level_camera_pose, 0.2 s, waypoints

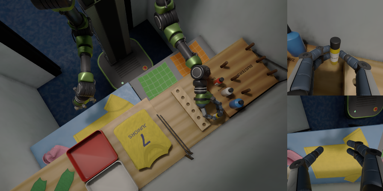R -351 1175 174, 0 100 0, 82 0 57, 60, tips 0 -39 145, 12 38 146, -12 38 146. L 364 982 86, 64 36 -68, -72 0 -69, 18, tips 0 17 145, 12 -18 146, -12 -18 147. Base. Camera 1376, 0 98 19, 100 0 0
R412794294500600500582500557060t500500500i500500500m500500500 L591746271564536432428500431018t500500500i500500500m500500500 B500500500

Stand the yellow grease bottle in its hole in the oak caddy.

L586739279565536433428500430003t500486495i500511496m500514495
